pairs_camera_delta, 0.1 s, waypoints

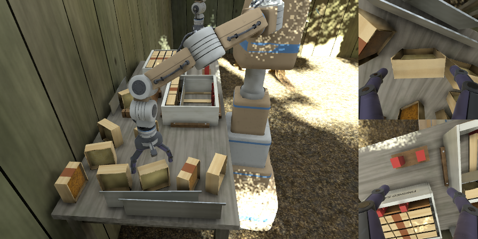R 123 -456 1469, 4 81 58, -37 55 -75, 111, tips 0 -64 146, 0 64 146. L -96 162 826, 4 81 58, -93 24 -27, 121, tips 0 69 146, 0 -68 147. Base. Camera 728, -4 -81 -58

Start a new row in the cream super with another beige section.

R: position x=+0 y=+0 z=+0 rotation rx=+0.2 ry=-0.5 rz=-0.5 grip=-1 thumb thumb_x=+0 thumb_y=+0 thumb_z=+0 index index_x=+0 index_y=+0 index_z=+0 | L: position x=-1 y=+16 z=+11 rotation rx=+0.4 ry=+0.4 rz=+0.3 grip=-1 thumb thumb_x=+0 thumb_y=-1 thumb_z=+0 index index_x=+0 index_y=+0 index_z=+0 | base forward=+0 left=+0 turn_left=+0.0
